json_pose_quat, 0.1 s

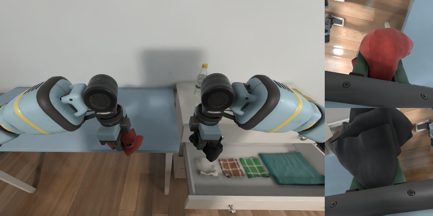R 441 -127 972, 0 0 -100, -100 2 0, 24. L 438 145 969, -1 0 -100, 100 -2 -1, 24. Base. Head 0 40. Camera 191 1 1339, 77 0 -64, 0 -100 0
{"right": {"position": [0.441, -0.127, 0.972], "rotation": [0.000, -0.701, 0.713, -0.002], "gripper": 0.024}, "left": {"position": [0.438, 0.145, 0.969], "rotation": [0.003, -0.714, -0.700, 0.001], "gripper": 0.024}, "base": [0.000, 0.000, 0.000], "head": [0.001, 0.698]}

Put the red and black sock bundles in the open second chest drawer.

{"right": {"position": [0.441, -0.128, 0.972], "gripper": 0.022}, "left": {"position": [0.438, 0.144, 0.969], "gripper": 0.022}, "base": [0.000, -0.005, 0.000]}
